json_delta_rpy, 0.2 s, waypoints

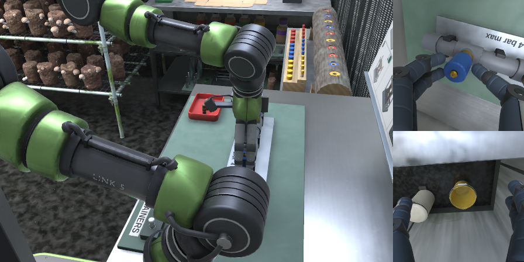R 625 -271 87, 0 0 -100, 100 0 0, 126, tips 0 -75 146, 12 74 147, -12 74 147. L 679 56 115, 2 -32 -95, -8 94 -32, 35, tips 0 27 145, 12 -26 147, -12 -26 147. Base. Camera 728 -549 617, -20 79 -58, 98 21 -4

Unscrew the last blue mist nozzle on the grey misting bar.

{"right": {"position": {"x": 0.3, "y": -0.3, "z": -0.2}, "rotation": {"roll": 0.0, "pitch": -0.1, "yaw": 0.0}}, "left": {"position": {"x": 1.2, "y": -0.8, "z": -0.3}, "rotation": {"roll": 0.3, "pitch": -0.3, "yaw": -38.0}, "thumb": {"thumb_x": 0.0, "thumb_y": -1.6, "thumb_z": 0.0}, "index": {"index_x": 0.0, "index_y": 0.5, "index_z": -0.1}, "middle": {"middle_x": 0.0, "middle_y": -0.1, "middle_z": 0.0}}, "base": {"forward": 0.4, "left": -0.2, "turn_left": 0.0}}
